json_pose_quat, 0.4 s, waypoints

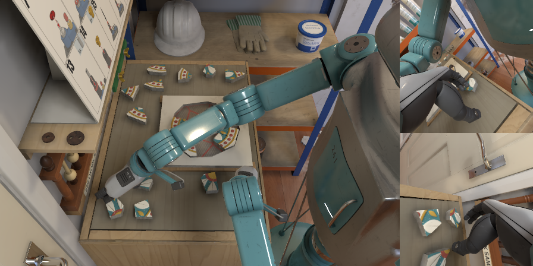R 664 -32 70, 21 -36 -91, 85 53 -1, 60, tips 15 9 124, 21 84 125, 4 84 125. L 347 2 85, 0 0 -100, 21 98 0, 60, tips 15 -9 124, 21 -84 126, 4 -84 125. Base. Camera 479 389 842, -3 -62 -79, -100 3 1
{"right": {"position": [0.664, -0.032, 0.070], "rotation": [0.183, 0.472, 0.855, -0.108], "gripper": 0.060, "thumb": [0.015, 0.009, 0.124], "index": [0.021, 0.084, 0.125], "middle": [0.004, 0.084, 0.125]}, "left": {"position": [0.347, 0.002, 0.085], "rotation": [0.001, 0.107, 0.994, 0.001], "gripper": 0.060, "thumb": [0.015, -0.009, 0.124], "index": [0.021, -0.084, 0.126], "middle": [0.004, -0.084, 0.125]}, "base": [0.000, 0.000, 0.000]}

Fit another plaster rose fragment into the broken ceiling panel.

{"right": {"position": [0.675, 0.011, 0.062], "rotation": [0.213, 0.396, 0.888, -0.098], "index": [0.021, 0.085, 0.125], "middle": [0.004, 0.083, 0.125]}, "left": {"position": [0.347, 0.001, 0.086], "gripper": 0.059, "thumb": [0.015, -0.010, 0.124], "index": [0.021, -0.084, 0.125]}}
